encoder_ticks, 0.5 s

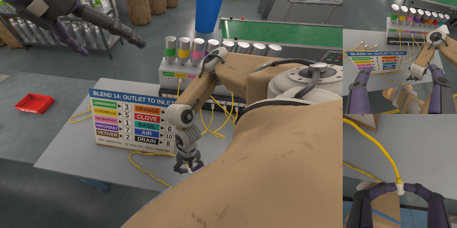R joints 65 38 -115 126 -64 -25 -61, 136 -231 74, -23 8 -97, -59 -80 8, 9, tips 0 -13 128, 0 13 129. L joints 139 -11 -105 70 -36 42 -120, 366 -166 554, 11 -57 -81, -83 -51 25, 126, tips 0 75 146, 0 -74 147. Torso joints 658. Base. Head -45 52. Camera 69 -55 700, 43 -43 -79, -71 -71 0
2790,2481,741,3480,1324,1758,1358,9,0,-13,128,0,13,129,3625,1927,854,2839,1643,2531,684,126,0,75,146,0,-74,147,658,0,0,2048,1536,2641

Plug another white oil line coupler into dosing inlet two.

2664,2780,718,3608,1483,1625,1482,0,0,-6,125,0,0,122,3625,1928,854,2840,1643,2531,684,126,0,75,146,0,-74,147,658,0,0,2048,1536,2641
